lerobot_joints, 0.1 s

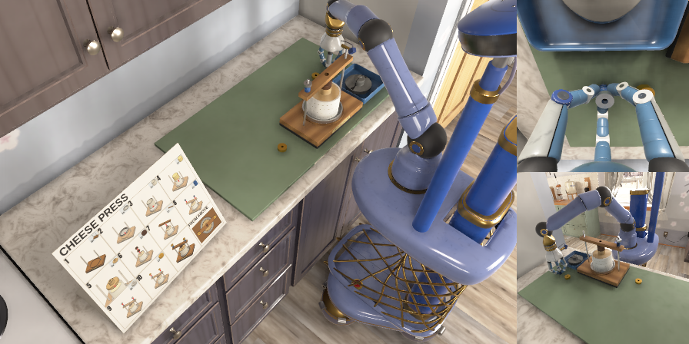R joints 4 44 -31 76 23 66 -97, 571 -215 41, 0 0 -100, 51 86 0, 13, tips 0 -13 146, 14 8 147, -13 7 146. Torso joints 507. Base. Camera -229 1039 1231, 43 -45 -78, -74 -68 -1
{"j1.pos": 4.4, "j2.pos": 44.4, "j3.pos": -31.1, "j4.pos": 75.5, "j5.pos": 23.5, "j6.pos": 66.2, "j7.pos": -97.2, "grip.pos": 9, "thumb_x.pos": 0.0, "thumb_y.pos": -13.3, "thumb_z.pos": 146.3, "index_x.pos": 13.5, "index_y.pos": 7.9, "index_z.pos": 146.8, "middle_x.pos": -13.0, "middle_y.pos": 7.1, "middle_z.pos": 146.2, "t1.pos": 506.9, "forward.pos": 0.0, "left.pos": 0.0, "turn_left.pos": 0.0}

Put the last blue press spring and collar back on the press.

{"j1.pos": 4.4, "j2.pos": 44.3, "j3.pos": -31.1, "j4.pos": 75.5, "j5.pos": 23.5, "j6.pos": 66.2, "j7.pos": -97.2, "grip.pos": 0, "thumb_x.pos": 0.0, "thumb_y.pos": -2.5, "thumb_z.pos": 141.1, "index_x.pos": -1.9, "index_y.pos": -1.7, "index_z.pos": 137.4, "middle_x.pos": 1.2, "middle_y.pos": -0.2, "middle_z.pos": 138.1, "t1.pos": 507.0, "forward.pos": 0.0, "left.pos": 0.1, "turn_left.pos": 0.0}
